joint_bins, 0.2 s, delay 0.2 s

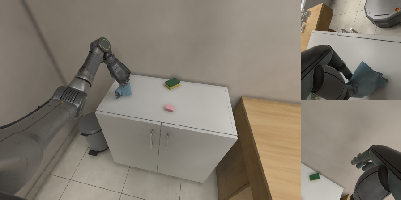R joints 126 14 28 15 -114 20, 710 -35 799, 0 0 -100, 100 0 0, 114, tips 18 -13 147, 25 124 148, 5 125 149, -15 125 145, -33 123 122. L joints 54 26 52 52 -105 -122, 786 339 112, 39 5 -92, 51 82 25, 0, tips 18 -46 147, 19 -65 148, 8 -53 77, -12 -50 69, -26 -49 62. Torso joints 750. Head 13 45. Camera 138 20 681, 69 15 -71, 22 -98 0

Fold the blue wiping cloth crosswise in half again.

128 128 128 128 128 128 255 128 128 128 128 128 128 128 128 128 128 128 128 128 128 128 128 128 128 128 128 128 0 128 128 128 128 128 128 128 128 128 128 128 128 128 128 128 128 128 128
